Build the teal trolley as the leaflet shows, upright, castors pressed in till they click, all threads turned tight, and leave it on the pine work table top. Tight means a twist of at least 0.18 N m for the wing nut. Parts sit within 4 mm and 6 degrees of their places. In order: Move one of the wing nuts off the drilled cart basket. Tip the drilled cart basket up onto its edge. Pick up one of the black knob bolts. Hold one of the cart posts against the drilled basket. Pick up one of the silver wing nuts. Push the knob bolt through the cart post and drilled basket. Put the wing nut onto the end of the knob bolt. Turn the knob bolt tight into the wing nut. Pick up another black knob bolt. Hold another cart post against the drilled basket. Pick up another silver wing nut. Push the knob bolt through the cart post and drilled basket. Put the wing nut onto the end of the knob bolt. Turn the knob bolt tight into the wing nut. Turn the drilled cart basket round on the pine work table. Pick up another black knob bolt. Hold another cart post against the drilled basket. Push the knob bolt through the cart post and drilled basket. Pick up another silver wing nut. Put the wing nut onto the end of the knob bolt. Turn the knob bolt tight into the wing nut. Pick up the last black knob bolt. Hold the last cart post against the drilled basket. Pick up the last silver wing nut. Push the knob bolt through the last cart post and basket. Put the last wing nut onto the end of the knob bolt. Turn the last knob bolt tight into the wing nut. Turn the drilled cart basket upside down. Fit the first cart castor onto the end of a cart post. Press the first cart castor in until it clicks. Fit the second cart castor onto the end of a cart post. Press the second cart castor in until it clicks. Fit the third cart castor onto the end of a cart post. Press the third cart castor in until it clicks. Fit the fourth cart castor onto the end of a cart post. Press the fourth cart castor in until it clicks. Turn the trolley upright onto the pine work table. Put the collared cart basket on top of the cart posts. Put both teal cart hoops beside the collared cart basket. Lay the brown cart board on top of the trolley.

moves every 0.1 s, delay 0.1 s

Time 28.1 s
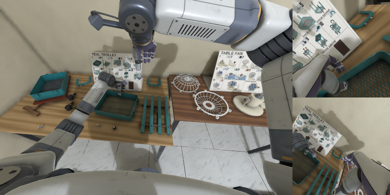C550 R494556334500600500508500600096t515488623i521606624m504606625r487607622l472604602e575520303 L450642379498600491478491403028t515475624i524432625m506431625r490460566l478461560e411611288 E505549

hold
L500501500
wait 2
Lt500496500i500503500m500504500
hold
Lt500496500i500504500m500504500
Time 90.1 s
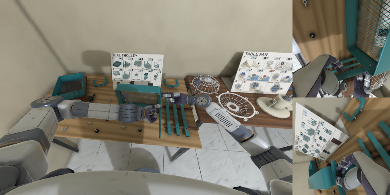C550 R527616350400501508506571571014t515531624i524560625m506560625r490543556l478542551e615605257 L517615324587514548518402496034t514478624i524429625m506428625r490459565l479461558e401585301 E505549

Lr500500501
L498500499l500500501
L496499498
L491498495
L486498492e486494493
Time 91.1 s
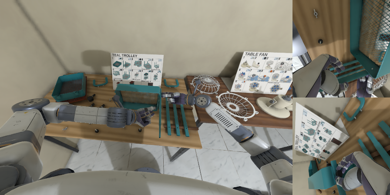C550 R527616350400501508506571571014t515531624i525560625m506560625r490543556l478542551e615605257 L507614319587514548518402497034t514478624i524429625m506429625r490459566l479461560e392582296 E505549

L497500499e497499498
Le499499500
L500500500
hold
Lt501501501i500498501m500501500
Lt500508502i498489502m499508496
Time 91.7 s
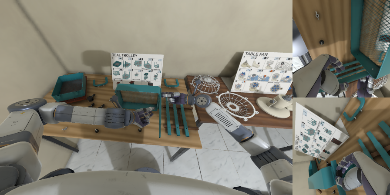C550 R527616350400501508506571571014t515531624i525560625m506560625r490543556l478542551e615605257 L506613318587514548518402497034t514478624i524429625m506429625r490459566l479461560e390581295 E505549

Lt500520502i496478502m499524477
Lt500528499i495472498m499525462
Lt500525497i494477496m502515461
Li495487496m501505476
Li497495498m500502490
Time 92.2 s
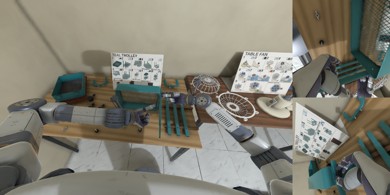C550 R527616350400501508506571571014t515531624i525560625m506560625r490543556l478542551e615605257 L506613318587514548518402497067t515508624i517397625m506456583r490459566l479461560e390581295 E505549

Lt501502499m500501494
hold
hold
Lt500501500
hold
hold
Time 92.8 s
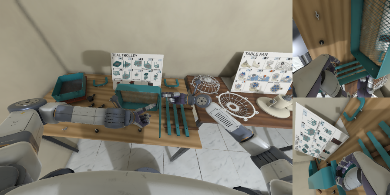C550 R527616350400501508506571571014t515531624i525560625m506560625r490543556l478542551e615605257 L506613318587514548518402496072t515512623i515394623m506457575r490459566l479461560e390581295 E505549

hold
Rt502510498i498495499m500495498
hold
hold
hold
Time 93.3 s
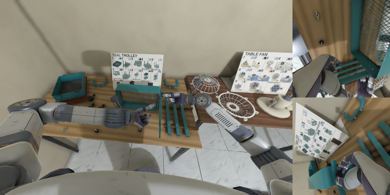C550 R527616350400501508506571571014t516531624i524560625m506560625r490543556l478542551e615605257 L506613318587514548518402496072t515512623i515394623m506457575r490459566l479461560e390581295 E505549

hold
hold
L499499498499500499500t500490502i500517502
L498497496496501497500t500488502i500518502
L497494493492501494500t500488501i500515501
L496492491489501492500t500490500i500512500
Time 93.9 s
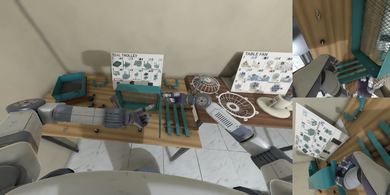C550 R527616350400501508506571571014t516531624i524560625m506560625r490543556l478542551e615605257 L506613317587513547516401499057t515504625i515408625m506457575r490459566l479461560e389581294 E505549

L495491489487501491500t500491499i500512500
L495488489486502489500t500490500i500512500
L495486489486502488500t500489500i500512500
L495485490486501488500t500489500i500512500
Rt500511496m500496498 L496485491487501488500t500490500i500511500
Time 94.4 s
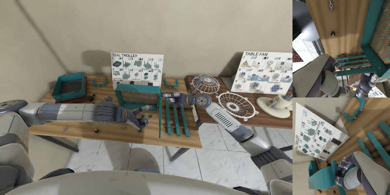C550 R527616350400501508506571571014t516531624i524560625m506560625r490543556l478542551e615605257 L504606311590507542496403525030t515487625i516428626m506457574r490459566l479461560e379574286 E505549

L496484492487501488500t500490500i500506500
L496483494487500488500t500490500i500504500e488486489
L495483495487499488500t500495500
L495482497487499488500t500497499i500506498m500500499l500500499
L495482498487499488500t500495500i499500500m500499500l501500500
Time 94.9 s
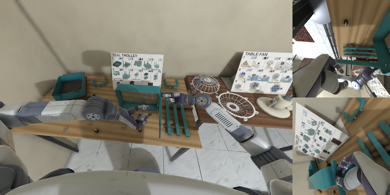C550 R527616350400501508506571571014t515531624i524560625m506560625r490543556l478542551e615605257 L501597307591498542477414546012t515474625i516437626m506457574r490459566l479461560e374569281 E505549

L496482499487499488500t500496499i500503499
L495482500487498488500t500493498i501505498m500500498r500500498l500500498
L494482502487497487500t500499500i500498500m501500500r500500501l499500500
L494482503487497487500m500500501r500500501l500500501
L494483505487496488500m500500501
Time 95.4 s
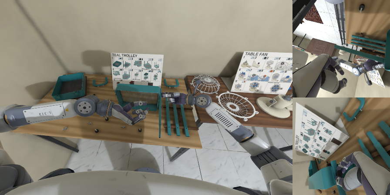C550 R527616350400501508506571571014t515531624i524560625m506560625r490543556l478542551e615605257 L499587307587489547457435563004t515468623i516442624m506456573r490460565l478461558e370568274 E505549

L494484506487496488500
L493485507487495488500
L491485509487495488500
L491486510488494488500
L490488510488494488500
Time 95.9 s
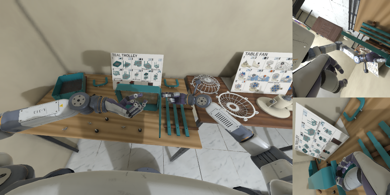C550 R527616350400501508506571571014t515531624i524560625m506560625r490543556l478542551e615605257 L494578311580483558440464572008t515470624i516437625m506456574r490459566l479461560e367572267 E505549

L490489511488494489500
L489490512488493489500
L488491513488492489500
L486492513488492489500
L485493513488492489500
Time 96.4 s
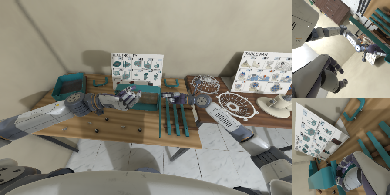C550 R527616350400501508506571571014t515531624i524560625m506560625r490543556l478542551e615605257 L487571319566483573426497567008t515470624i516437625m506456574r490459566l479461560e366579259 E505549

L485495514488492489500
L484496514488491490500
L482497515489490490500
L481498515489490490500
L480499515488490490500
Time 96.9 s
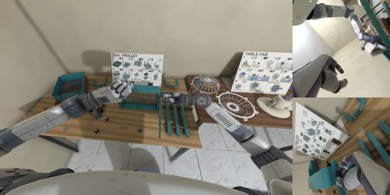C550 R527616350400501508506571571014t515531624i524560625m506560625r490543556l478542551e615605257 L479569326553489584419523554008t515470624i516437625m506456574r490459566l479461560e367585252 E505549

L479501514488490490500
L477502514489489490500
L477503513489489490500
L476504513489489491500
L475505513489489491500
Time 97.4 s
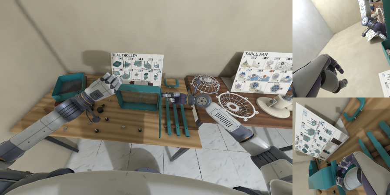C550 R527616350400501508506571571014t515531624i524560625m506560625r490543556l478542551e615605257 L466570335534501594418548530008t515470624i516437625m506456574r490459566l479461560e370594242 E505549

L477505511490490491500
L486504506494494495500
L495502502
L499500501500499500500
L500500500
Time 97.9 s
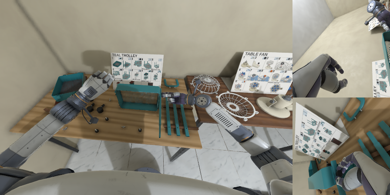C550 R527616350400501508506571571014t515531624i524560625m506560625r490543556l478542551e615605257 L456573339522511597421560511008t515470624i516437625m506456574r490459566l479461560e373600236 E505549

hold
L498501501499499499500
L488503505495496496500
L478506508492492493500
L473509509490489491500
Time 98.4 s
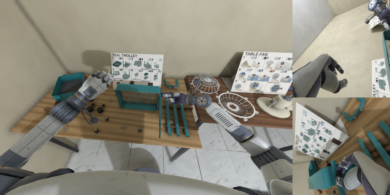C550 R527616350400501508506571571014t515531624i524560625m506560625r490543556l478542551e615605257 L454573340520514597422563507008t515470624i516437625m506456574r490459566l479461560e374601235 E505549

L471510509489489491500
L471510509489489491500
L470511508490489491500
L469512506490489491500e517517488
L469513505489489491500e517516490
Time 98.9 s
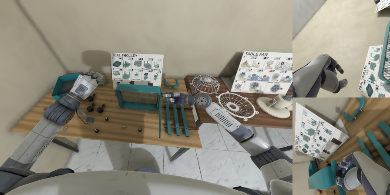C550 R527616350400501508506571571014t515531624i524560625m506560625r490543556l478542551e615605257 L438579345504531595436574479008t515470624i516437625m506456574r490459566l479461560e380608228 E505549

L469514504489488491500e515513491
L468514504490488490500e513511492
Rt501510497i499494498 L467515503490489490500e512510493
L467516501490489490500e511509494
L468516500490489491500e510508495
